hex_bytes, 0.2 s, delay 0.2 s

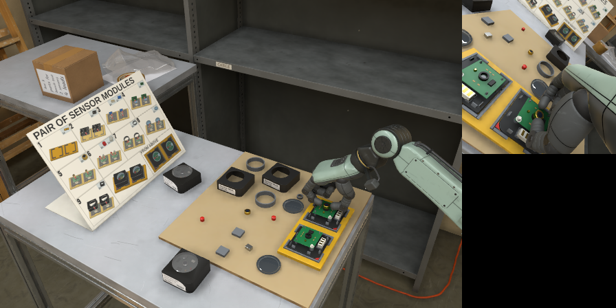R 224 785 857, 0 100 1, -88 0 47, 10, tips 22 36 128, 24 77 130, 8 53 89, -13 48 80. Base. Camera 829, -2 58 82, 100 3 0

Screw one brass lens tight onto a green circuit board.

80C80D8017F780644EE9D800800800800800800800800800800800800800800800
